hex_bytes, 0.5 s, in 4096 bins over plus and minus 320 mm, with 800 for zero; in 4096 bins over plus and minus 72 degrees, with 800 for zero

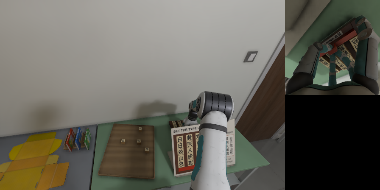R 340 812 654, 0 100 1, -8 -1 100, 12, tips 0 -14 145, 89 -29 145, 8 12 145, -8 12 145, -90 -29 145. Base. Camera 877, 0 58 81, 100 0 0

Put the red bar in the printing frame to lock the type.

8077FA83D800800800FFF8007F980F8008008007C68177F684780A7EA800800800800800800
